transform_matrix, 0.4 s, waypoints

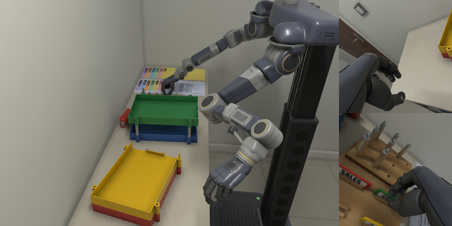R 558 -399 38, 5 0 -100, 100 -2 5, 0, tips 15 39 124, 24 54 125, 7 54 125, -10 40 64, -21 39 57. L 305 598 222, 14 10 -99, -81 -57 -17, 28, tips 15 -25 124, 24 -68 125, 6 -69 125, -10 -40 66, -22 -39 60. Base. Camera 383 1202 868, 9 -85 -52, -99 -10 0
right matrix: 0.020 0.999 0.051 0.558 1.000 -0.020 -0.003 -0.399 -0.002 0.051 -0.999 0.038; gripper: 0.000; thumb: 0.015 0.039 0.124; index: 0.024 0.054 0.125; middle: 0.007 0.054 0.125; ring: -0.010 0.040 0.064; little: -0.021 0.039 0.057
left matrix: 0.575 -0.807 0.138 0.305 -0.818 -0.566 0.102 0.598 -0.004 -0.172 -0.985 0.222; gripper: 0.028; thumb: 0.015 -0.025 0.124; index: 0.024 -0.068 0.125; middle: 0.006 -0.069 0.125; ring: -0.010 -0.040 0.066; little: -0.022 -0.039 0.060
base: 0.000 0.000 0.000

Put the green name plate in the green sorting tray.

right matrix: 0.020 0.998 0.051 0.557 1.000 -0.020 -0.003 -0.395 -0.002 0.051 -0.999 0.080; thumb: 0.016 0.049 0.120; index: 0.023 0.049 0.124; middle: 0.005 0.047 0.123; ring: -0.010 0.040 0.059; little: -0.020 0.039 0.054
left matrix: 0.575 -0.806 0.139 0.305 -0.818 -0.566 0.102 0.598 -0.004 -0.172 -0.985 0.222; thumb: 0.015 -0.026 0.124; ring: -0.010 -0.040 0.065; little: -0.022 -0.039 0.059
base: 0.001 0.000 0.000
